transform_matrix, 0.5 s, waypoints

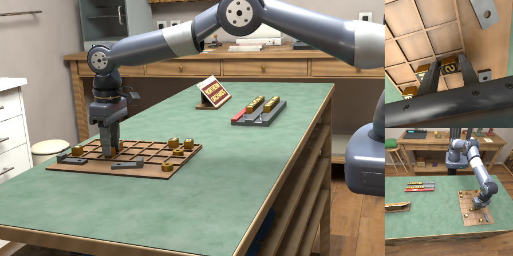R 727 171 890, 5 0 -100, -15 99 0, 36. Base. Camera 13 1096 1243, 45 -86 -26, -89 -45 -6
matrix: -0.987 -0.149 0.054 0.727 -0.149 0.989 0.003 0.171 -0.054 -0.005 -0.999 0.890; gripper: 0.036
base: 0.000 0.000 0.000

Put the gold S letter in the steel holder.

matrix: -0.988 -0.149 0.052 0.727 -0.148 0.989 0.007 0.171 -0.052 -0.001 -0.999 0.890; gripper: 0.000
